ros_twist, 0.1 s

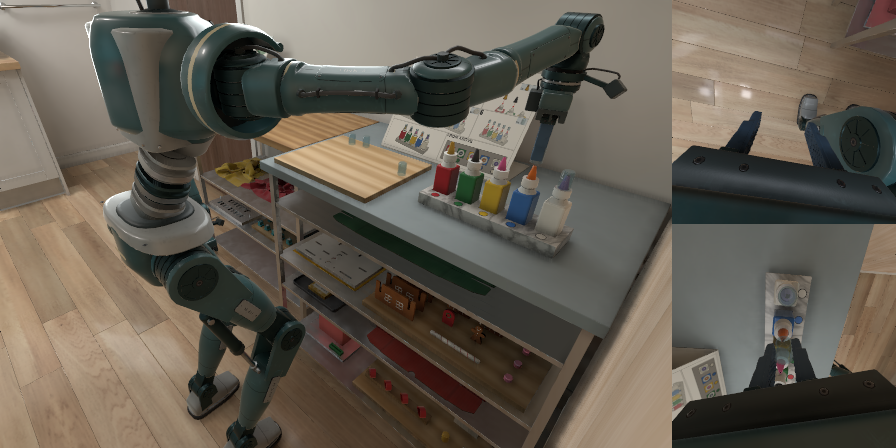R 473 -580 1041, -1 1 -100, -96 -29 1, 22. L 144 290 462, -1 0 -100, -1 -100 0, 61. Base. Camera -311 -790 1309, 61 59 -53, 70 -71 1

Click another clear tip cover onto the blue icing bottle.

right_twist: {linear: {x: -0.003, y: 0.002, z: -0.004}, angular: {x: -0.05, y: -0.02, z: 0.01}}
right_gripper: {position: 0.013}
left_twist: {linear: {x: 0.000, y: 0.000, z: 0.000}, angular: {x: 0.00, y: 0.00, z: 0.00}}
left_gripper: {position: 0.061}
cmd_vel: {linear: {x: 0.000, y: 0.000}, angular: {z: 0.00}}
